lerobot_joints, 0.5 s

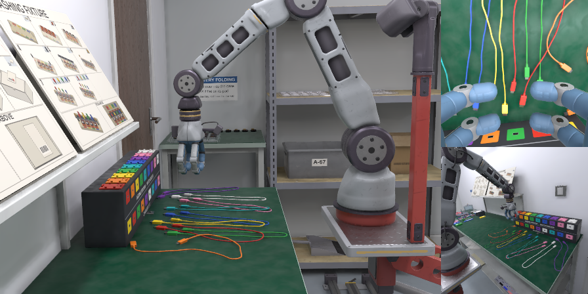R joints 4 18 112 0 50 -86, 762 -34 161, 0 0 -100, 14 99 0, 31, tips 18 -24 131, 18 23 131, -18 23 131, -18 -23 131. Torso joints 403. Base. Camera 656 1373 476, 2 -99 -17, -100 -1 -2
{"j1.pos": 4.2, "j2.pos": 17.8, "j3.pos": 112.4, "j4.pos": 0.3, "j5.pos": 50.1, "j6.pos": -86.3, "grip.pos": 25, "thumb_x.pos": 18.4, "thumb_y.pos": -23.9, "thumb_z.pos": 130.5, "index_x.pos": 18.4, "index_y.pos": 23.2, "index_z.pos": 130.6, "middle_x.pos": -18.4, "middle_y.pos": 23.2, "middle_z.pos": 130.6, "ring_x.pos": -18.4, "ring_y.pos": -23.2, "ring_z.pos": 130.6, "t1.pos": 403.3, "forward.pos": 0.0, "left.pos": 0.0, "turn_left.pos": 0.0}

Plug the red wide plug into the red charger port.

{"j1.pos": 2.5, "j2.pos": 31.3, "j3.pos": 105.3, "j4.pos": 0.4, "j5.pos": 43.5, "j6.pos": -72.4, "grip.pos": 25, "thumb_x.pos": 18.4, "thumb_y.pos": -24.0, "thumb_z.pos": 130.5, "index_x.pos": 18.4, "index_y.pos": 23.1, "index_z.pos": 130.8, "middle_x.pos": -18.4, "middle_y.pos": 23.1, "middle_z.pos": 130.8, "ring_x.pos": -18.4, "ring_y.pos": -23.1, "ring_z.pos": 130.8, "t1.pos": 403.4, "forward.pos": 0.0, "left.pos": 0.2, "turn_left.pos": 0.0}
